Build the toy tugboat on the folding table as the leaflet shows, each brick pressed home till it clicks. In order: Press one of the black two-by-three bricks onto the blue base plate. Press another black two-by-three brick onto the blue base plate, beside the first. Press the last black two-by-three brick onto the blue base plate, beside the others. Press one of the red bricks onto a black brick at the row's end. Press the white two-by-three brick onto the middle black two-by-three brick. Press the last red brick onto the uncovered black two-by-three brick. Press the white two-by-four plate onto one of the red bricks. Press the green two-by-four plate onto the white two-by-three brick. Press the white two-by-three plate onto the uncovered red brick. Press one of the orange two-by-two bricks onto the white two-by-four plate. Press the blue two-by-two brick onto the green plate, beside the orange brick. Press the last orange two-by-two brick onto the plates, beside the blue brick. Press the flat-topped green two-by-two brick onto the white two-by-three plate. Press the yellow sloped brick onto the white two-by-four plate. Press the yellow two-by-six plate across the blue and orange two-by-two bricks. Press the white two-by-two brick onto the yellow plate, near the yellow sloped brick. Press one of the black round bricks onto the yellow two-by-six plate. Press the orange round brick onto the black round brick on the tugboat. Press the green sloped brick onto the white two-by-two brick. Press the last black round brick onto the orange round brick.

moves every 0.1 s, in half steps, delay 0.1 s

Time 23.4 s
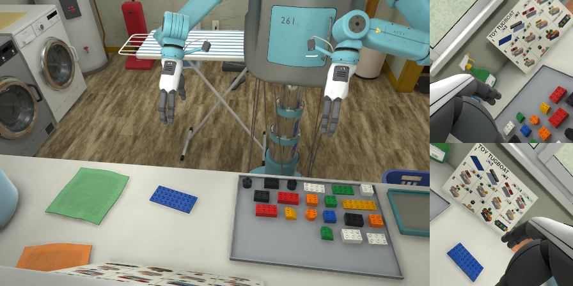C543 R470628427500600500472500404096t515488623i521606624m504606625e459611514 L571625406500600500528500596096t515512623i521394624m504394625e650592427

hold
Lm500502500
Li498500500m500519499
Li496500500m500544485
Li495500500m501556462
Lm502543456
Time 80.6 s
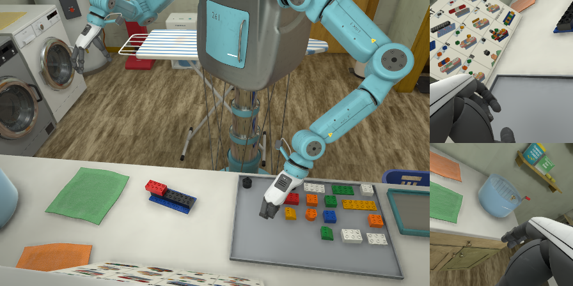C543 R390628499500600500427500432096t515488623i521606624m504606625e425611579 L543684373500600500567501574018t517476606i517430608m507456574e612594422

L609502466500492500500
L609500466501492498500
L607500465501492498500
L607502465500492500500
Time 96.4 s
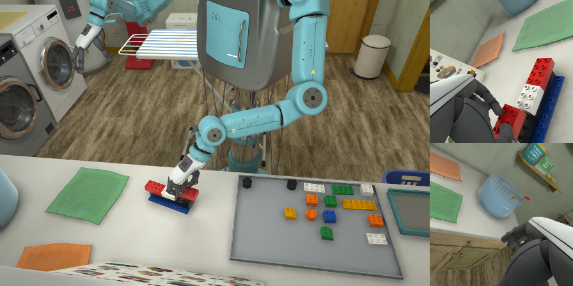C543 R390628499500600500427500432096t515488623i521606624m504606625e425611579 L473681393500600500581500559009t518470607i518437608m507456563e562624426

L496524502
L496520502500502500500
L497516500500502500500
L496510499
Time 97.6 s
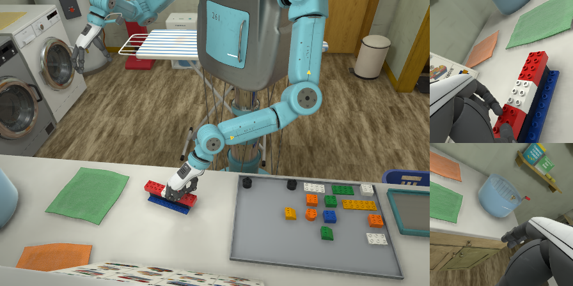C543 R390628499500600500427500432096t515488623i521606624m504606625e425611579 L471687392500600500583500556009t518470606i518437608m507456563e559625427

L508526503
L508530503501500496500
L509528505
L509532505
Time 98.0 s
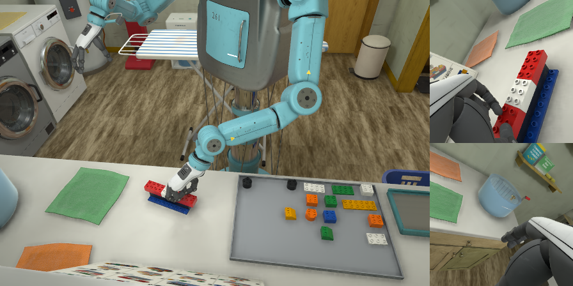C543 R390628500500600500427500432096t515488623i521606624m504606625e425611579 L471688392500600499583500556009t519470606i518437608m507456563e559625427

hold
hold
L508522503
L506512502501500498500
L503510502e500510516
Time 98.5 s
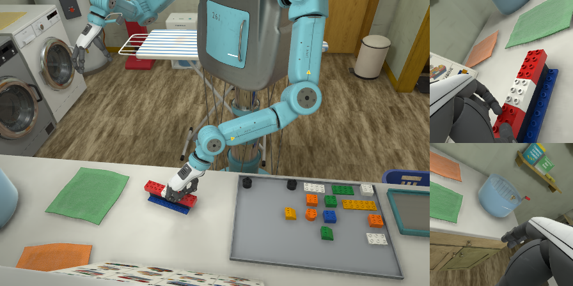C543 R390628499500600500427500432096t515488623i521606624m504606625e425611579 L471688392500600499583500556009t519470606i518437608m507456563e559625427

Le492522532
Le487528546
Le484530549
Le480528551
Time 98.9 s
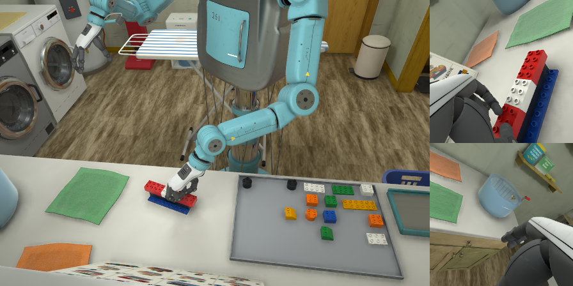C543 R390628499500600500427500432096t515488623i521606624m504606625e425611579 L471688392499600500583501556009t519470606i518437608m507456563e557630435

Le477526551
Le473522550
Lt500491496i502512495m500499500e470518550
L504508501t500495498i501506498e477512538
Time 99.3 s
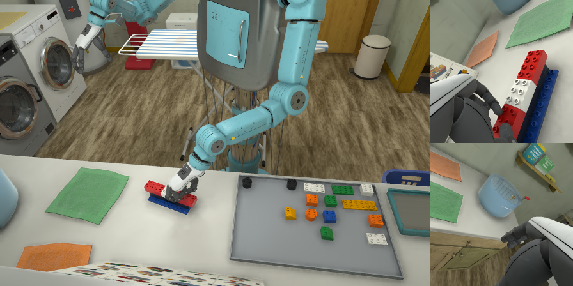C543 R390628499500600500427500432096t515488623i521606624m504606625e425611579 L471688392499600500583501556009t519470606i518437608m507456563e551634445

L502500501500500500500t500501500i500501500m500501500e489506520
L502498501i500499500m500501500
L501496498t500502500i500498500
L506490499t500503500i500497500
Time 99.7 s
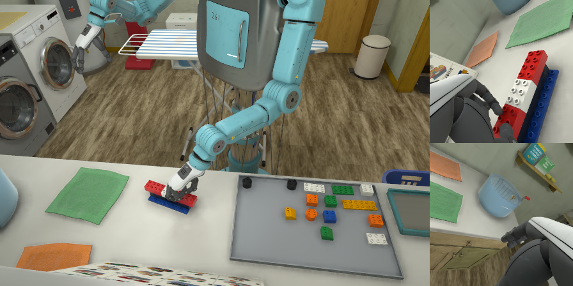C543 R390628499500600500427500432096t515488623i521606624m504606625e425611579 L471688392499600500583501556009t519471606i518437608m507456563e550635447

L510482500t499507501i499493500m500500504
L533482503i499493499m500500506
L565488505t498504500m500501507
L591494508m499500506
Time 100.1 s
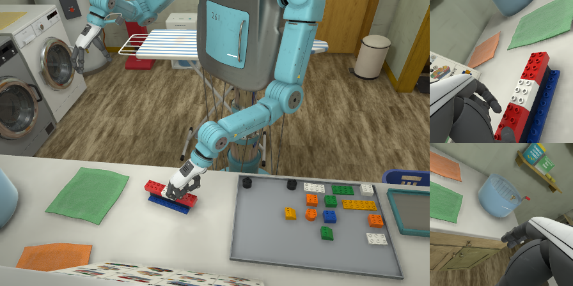C543 R390628499500600500427500432096t515488623i521606624m504606625e425611579 L476685393499600500583501556019t518477607i517430608m507457567e557637448

L604498511i500499500m499500505
L608500512m500499504
L609502510
L608504509
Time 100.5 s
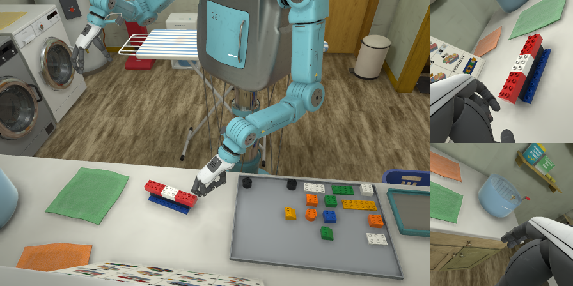C543 R390628499500600500427500432096t515488623i521606624m504606625e425611579 L498684395499600499583501556021t517478606i517428607m506456573e578638453

L607506511
L607506511
L609506510500502500500
L609506510e584464529
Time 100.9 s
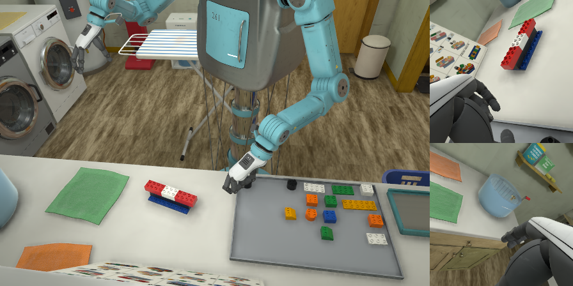C543 R390628499500600500427500432096t515488623i521606624m504606625e425611579 L521685397499600499583501556021t517478606i517428607m507456574e598633458

L607506511e578462531
L607506511501500498500e574456528
L609506510
L609506510
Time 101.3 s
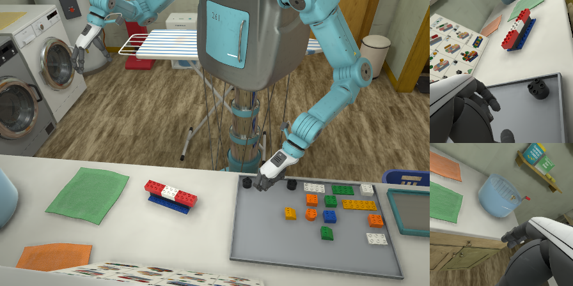C543 R390628499500600500427500432096t515488623i521606624m504606625e425611579 L543686399499600499583501555021t517478606i517428607m507456574e614623464

L609506510
L604506511
L597506510e542452518
L577504505e529464515
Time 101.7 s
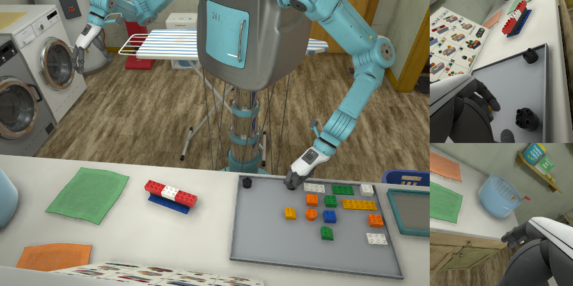C543 R390628499500600500427500432096t515488623i521606624m504606625e425611579 L566687402499600500583501555021t517478606i517428607m507456574e626611468

L552502503e517478508
L527502504e508488503
Le502496501
L502500501
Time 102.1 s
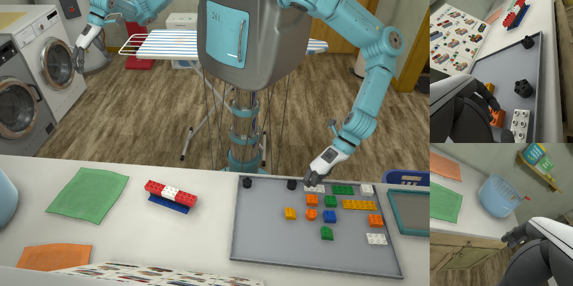C543 R390628499500600500427500432096t515488623i521606624m504606625e425611579 L576687402500600500583501555021t517478606i517428607m507456574e628608470

hold
hold
L500514500
L500526500501502498500
L499534502
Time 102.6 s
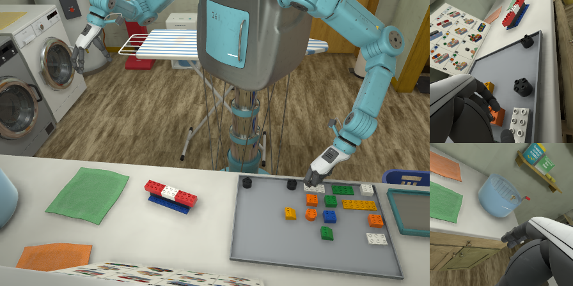C543 R390628499500600500427500432096t515488623i521606624m504606625e425611579 L576689403500600500583500555021t517478606i517428607m507456574e627609469

L497532500
L500526500
L500518500t500497500i500503500
L500510500t501495500i501505500
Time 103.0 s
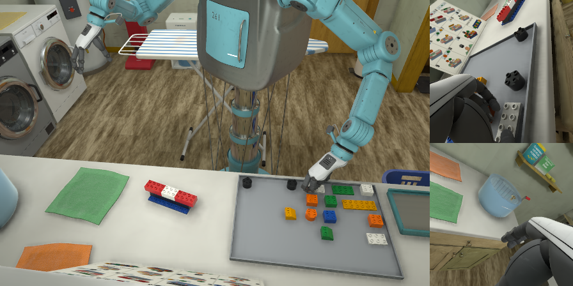C543 R390628499500600500427500432096t515488623i521606624m504606625e425611579 L576695403500600500584500554021t517478606i517428607m507456574e625612468

L500506500
Li500505500
Lt500502500i499500500
Lt500498499i501504499m500500499
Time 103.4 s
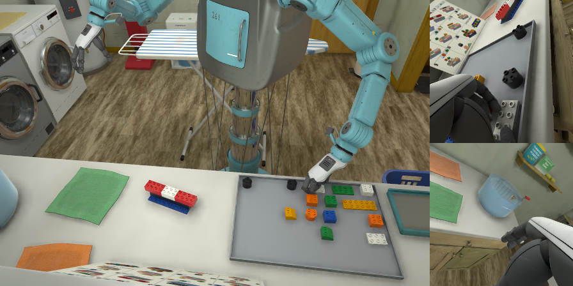C543 R390628499500600500427500432096t515488623i521606624m504606625e425611579 L575696403500600500584500554016t517475606i517433608m507456574e625612468

L500502500t500494498i501507497m500500497
Lt500496499i501504499
Lm500500497
Lm500500497
L500494500i501505498m500500497
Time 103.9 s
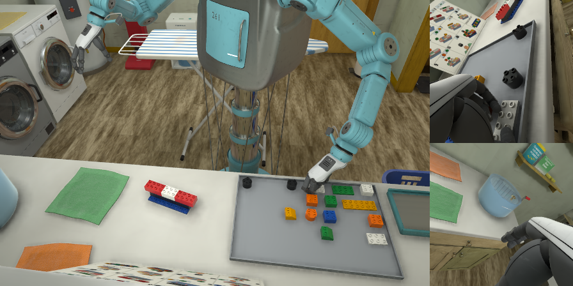C543 R390628499500600500427500432096t515488623i521606624m504606625e425611579 L576696403500600500584500554016t518475606i518433607m507456571e625612468

L500482500t500495498m500500497
L484464500t500493497i501508497m500500497
L459450500500502500500t500494498i501507498m500500497
L429454500500504500500t500496498i501506498m500500497
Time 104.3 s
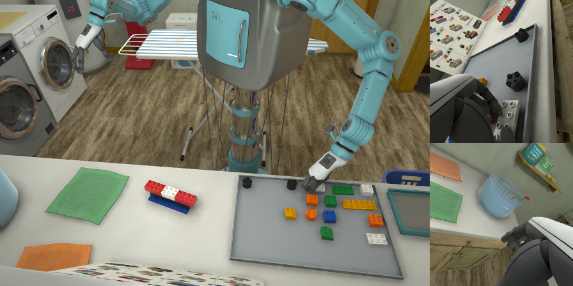C543 R390628499500600500427500432096t515488623i521606624m504606625e425611579 L573691403500600500584500554015t518475607i518433608m507456567e627610468

L405472501500504500500m500500497
L392488501500506500500m500499498e455552482
L388494500500506503500m500499498
L386494502500506503500
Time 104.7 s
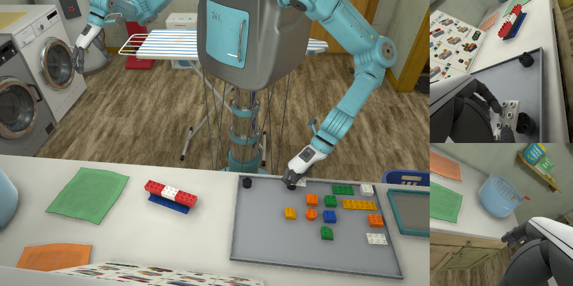C543 R390628499500600500427500432096t515488623i521606624m504606625e425611579 L553686403500600500586499551016t518475607i518433608m507455564e618619464

L386494502500506500500
L388494500500506500500
L388494500500506500500
L389494501500506500500
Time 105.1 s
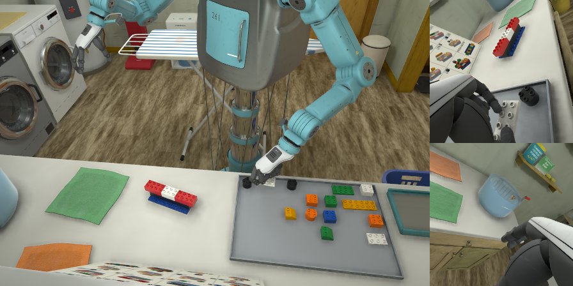C543 R390628499500600500427500432096t515488623i521606624m504606625e425611579 L529684403500600500588500548016t518475607i518433608m507455563e603629458

L389494501500506500500
L388494500499506502500
L386494502499506502500t500495498e402528481
L388496503502506501500
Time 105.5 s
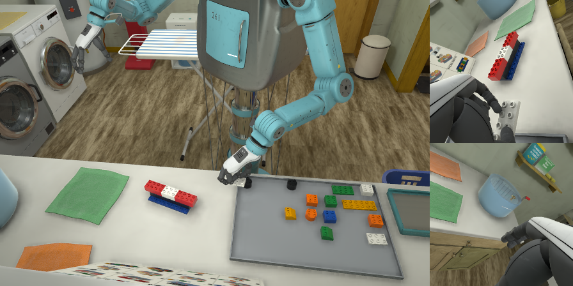C543 R390628499500600500427500432096t515488623i521606624m504606625e425611579 L506683403500600500590500544016t518475607i518433608m507455563e584636452

L388498503502506501500
L388498500
L388498500499504502500t500494497i501507497
L389498501499506502500t500493497i501508497
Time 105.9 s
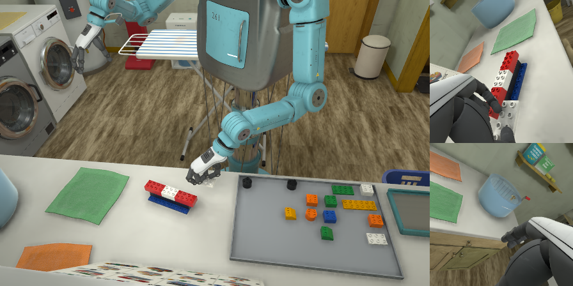C543 R390628499500600500427500432096t515488623i521606624m504606625e425611579 L482683403500600501591500541016t518475607i518433608m507455563e563637448

L388498503500508500500t500492497i501509496e411474465
L391498503500506500500t500491497i501510496e419462448
L399500499499506502500t500490496i502511495e423454449
L420500498e432460469
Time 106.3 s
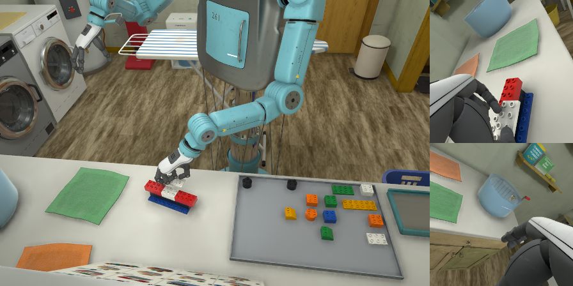C543 R390628499500600500427500432096t515488623i521606624m504606625e425611579 L458683404501600500593499536016t517475607i517433608m507455563e544630439

L444498499499504502500e447472489
L469500501e468486498
L487500500t500491496i501510496
Lt500495498i501507498
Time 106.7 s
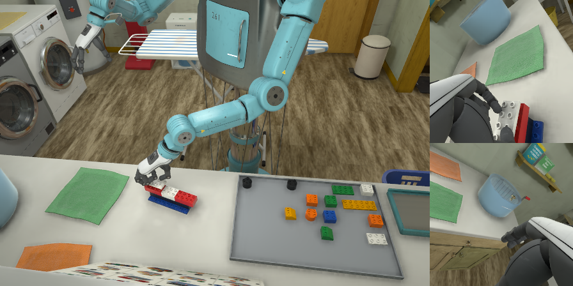C543 R390628499500600500427500432096t515488623i521606624m504606625e425611579 L448683404500600500594500534016t517475607i518433608m507455563e537626438

Lt500496498i501506498
hold
hold
L502504501500500503500
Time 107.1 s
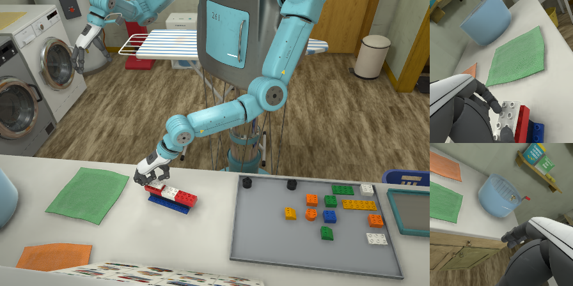C543 R390628499500600500427500432096t515488623i521606624m504606625e425611579 L448683404500600500594500534016t517475607i517433608m507455563e537626438

L500508503
L499510502499498502500
L497510500
L498508499
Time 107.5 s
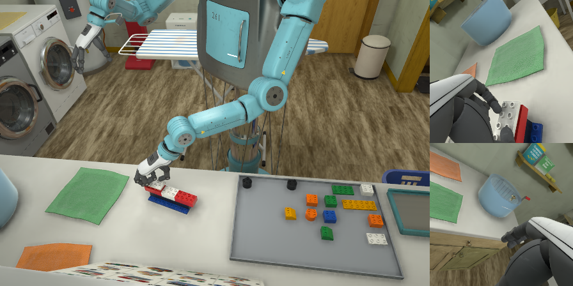C543 R390628499500600500427500432096t515488623i521606624m504606625e425611579 L447684404498600499594502535016t517475607i517433608m507455563e537626438

L498506496
hold
L498504499
L500510497
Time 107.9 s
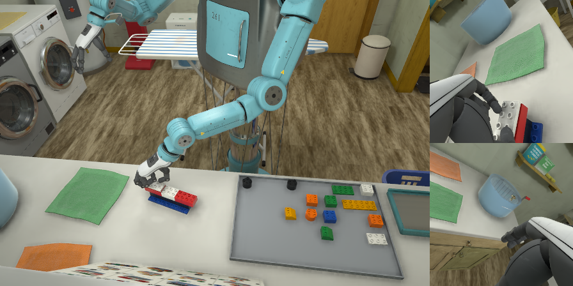C543 R390628499500600500427500432096t515488623i521606624m504606625e425611579 L447685403498600499594502535016t517475607i517433608m507455563e536626438

L501516498t500495498
L506522502501500498500t500494498i501507497
L508528503t500493498i501508497
L510534503501500496500t500492498i501509497
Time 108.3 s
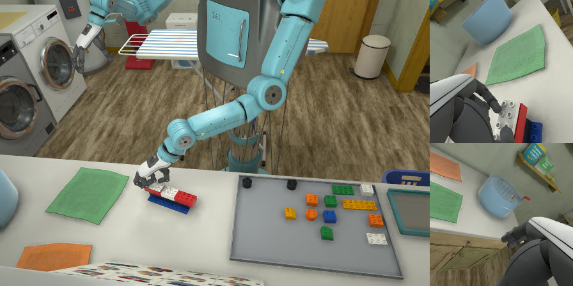C543 R390628499500600500427500432096t515488623i521606624m504606625e425611579 L447686403497600499594503534016t517474606i517432607m507455563e536626438

L510536503t501491498i502510497
L513538503502500494500t501490497i502511497
L513542503
hold
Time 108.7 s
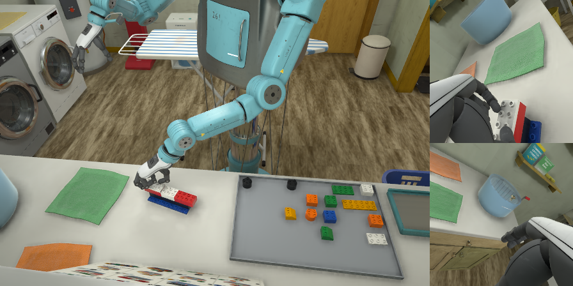C543 R390628500500600500427500432096t515488623i521606624m504606625e425611579 L447687403498600499594502535016t518474605i518432606m507455563e535625438

L515542504
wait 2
L510528503
L506516502501500498500t500493499i501509498
L504506501t500498499i500503499
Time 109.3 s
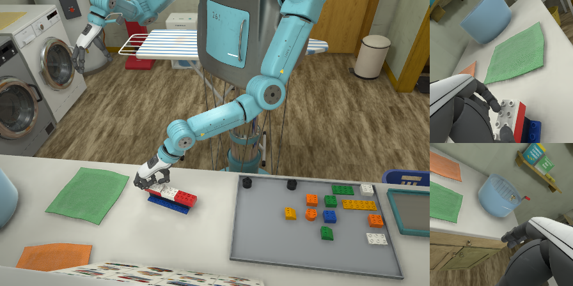C543 R390628499500600500427500432096t515488623i521606624m504606625e425611579 L447687403498600499594502535016t518474606i518432607m507455563e536626439

L502498501500500500500t500501500i500499500
L500496500t500502500
L500494500t500503500i500498500
L506488499500496500500t500503500i500497500m500501503
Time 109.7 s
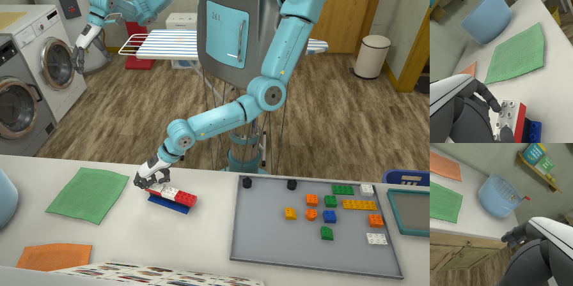C543 R390628499500600500427500432096t515488623i521606624m504606625e425611579 L447686403498600499594502535018t517476606i517431607m507455563e536626438

L518482499500492500500t500498501i500501501m500502512
L547482499502486501500t500497500i500502500m500501511e555522498
L578490498502480501500t499499501i499501501e581530501
L598496499500480500500t500499500i500502500
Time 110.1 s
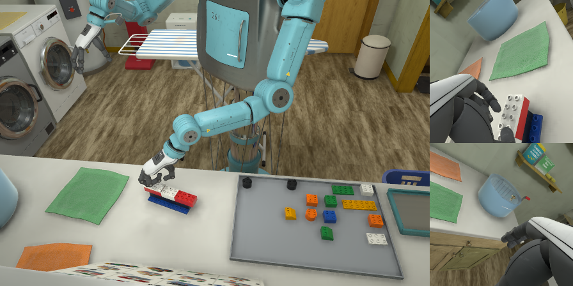C543 R390628499500600500427500432096t515488623i521606624m504606625e425611579 L456683403498600499590502544016t517475606i517431607m507457574e547630439

L605500497500480500500t500495499i501505499m500500498
L608502499501480498500t500500499i500501500m499500500
L608502499501480498500t500501500
L609502497500480500500t500502501m500500502
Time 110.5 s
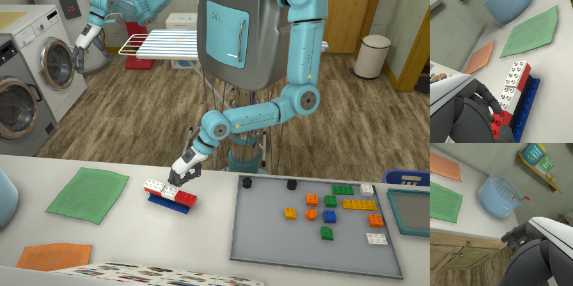C543 R390628499500600500427500432096t515488623i521606624m504606625e425611579 L479682403498600499583502556014t517474606i517433607m506456573e568635443

L609502497500478500500
L608502496501478498500i500499500
L608502496501480498500
L608504496501480498500
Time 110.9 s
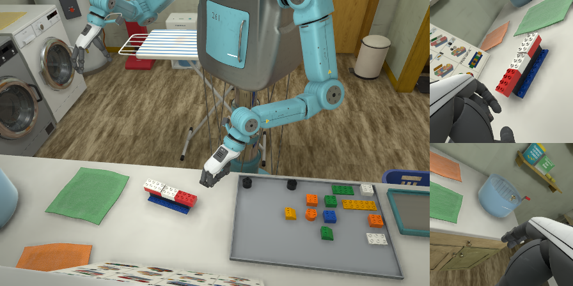C543 R390628499500600500427500432096t515488623i521606624m504606625e425611579 L502683402498600499573502569015t517474607i517432607m506456575e587634449

L608506499501480498500
L608506499500480500500
L608506496500480500500
L608508496501478498500
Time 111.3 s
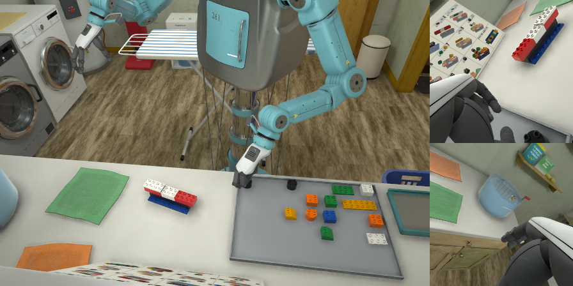C543 R390628499500600500427500432096t515488623i521606624m504606625e425611579 L525684401498600499562502578015t517474607i517432607m506456575e604628456

L608508499501478498500
L608506499501480498500
L608506499500480500500
L608506496498480499500
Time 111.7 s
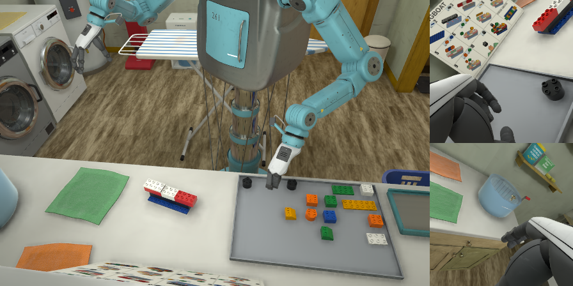C543 R390628499500600500427500432096t515488623i521606624m504606625e425611579 L548685401498600500549501587015t517474607i517432607m506456575e617621466

L609506497500478497500
L608506499501478498500
L608508499501480498500
L609508497501480498500
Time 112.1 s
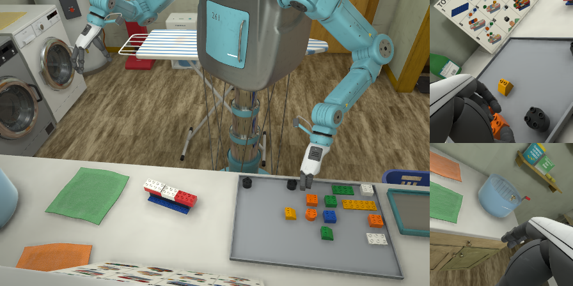C543 R390628499500600500427500432096t515488623i521606624m504606625e425611579 L571686401499600500535500594015t517474607i517432607m506456575e625612474

L607506498500480500500
L601506498500478500500
L591506498500480497500
L567504497500484497500
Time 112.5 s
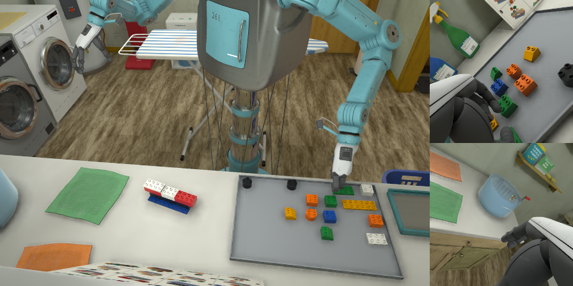C543 R390628499500600500427500432096t515488623i521606624m504606625e425611579 L592687400499600500521500598015t517474607i517432607m506456575e630605479

L541502497500488500500
L520502501
hold
hold
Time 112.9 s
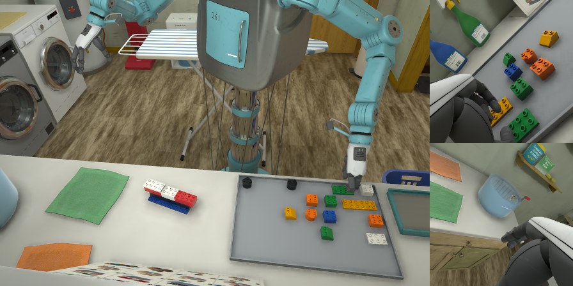C543 R390628499500600500427500432096t515488623i521606624m504606625e425611579 L598688400499600500516500599015t517474607i517432607m506456575e631604481

hold
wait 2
L500512500
L499524502500498500500
L499532502
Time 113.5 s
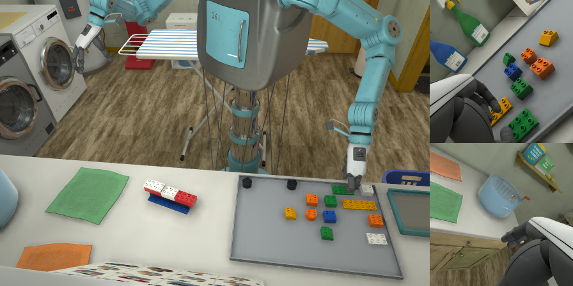C543 R390628499500600500427500432096t515488623i521606624m504606625e425611579 L598689400499600500516500599015t517474607i517432607m506456575e629606481

L499534502
L500528500
L500518500t500497500i500503500
L502510501t500495500i500505500
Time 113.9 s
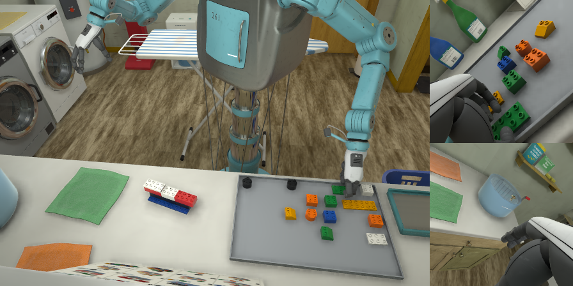C543 R390628499500600500427500432096t515488623i521606624m504606625e425611579 L598695400499600500515500599015t517474607i517432607m506456575e627609480

L500506500
L500502500i500505500
Li500505500
Lt500499500
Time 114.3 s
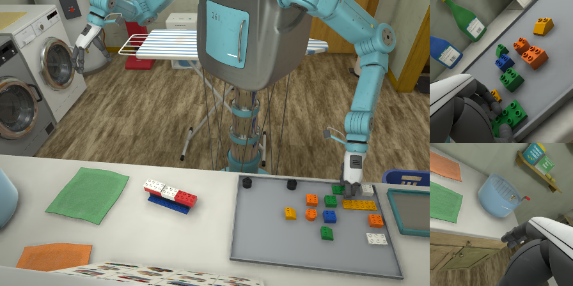C543 R390628499500600500427500432096t515488623i521606624m504606625e425611579 L598696400499600500515500599008t517470606i518437608m506456575e627610480

Lt500501499i500502499
Lt500497497i501504497m500500497
Lt501493496i502508495
Lt501491496m500500497
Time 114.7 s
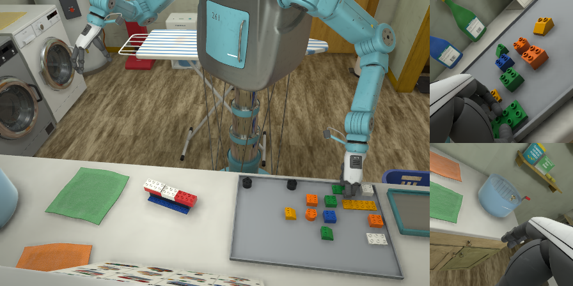C543 R390628499500600500427500432096t515488623i521606624m504606625e425611579 L598696400499600500515500599008t518470606i518438607m507456572e627610480

L500494500t501491496i502511495m500500497
L500480500m500500497
L486464499m500500497
L462452500500502497500m500500497e506490502
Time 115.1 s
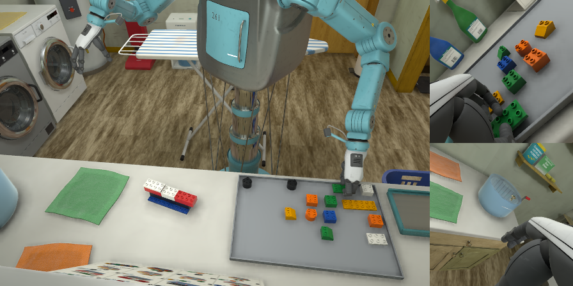C543 R390628499500600500427500432096t515488623i521606624m504606625e425611579 L597692400499600500515500599007t518470607i518438608m507456569e628608481

L433456498500504497500e496508499
L408472496500506500500m500500497e478532493
L396486496502508501500
L392492498500508500500m500500497
